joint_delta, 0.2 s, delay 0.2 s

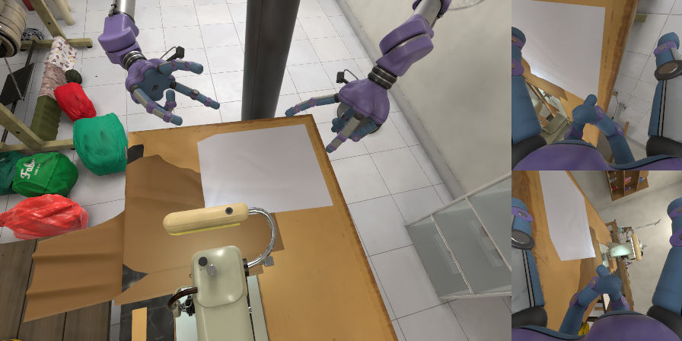R joints -40 30 115 129 -45 -28, 383 -165 853, 60 78 -19, 76 -48 44, 133, tips 0 -140 162, 140 0 161, 0 12 179, 26 0 114. L joints -41 32 139 49 -71 26, 349 232 820, 45 -29 -84, -83 20 -52, 126, tips 0 132 168, 140 0 160, 0 -13 179, 26 0 113. Camera 781 56 1374, -49 -1 -87, -18 98 8

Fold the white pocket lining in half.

R521503513399425484499i500500500m500500500r500500500 L458489502502564373499i500500501m500500500r500500500
